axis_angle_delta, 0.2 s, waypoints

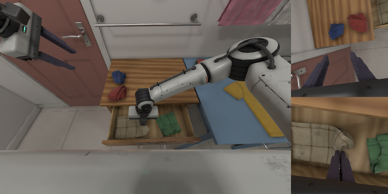R 329 17 775, 0 5 -100, 3 -100 -5, 3. L 493 307 1079, 46 -17 -87, -88 -2 -47, 60. Base. Head 0 56. Camera 141 0 1324, 56 0 -83, 0 -100 0

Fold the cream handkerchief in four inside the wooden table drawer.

right position: 0.0 0.1 0.0; gripper: 0.4
left position: 0.0 0.0 0.0
head: -0.1 -0.2
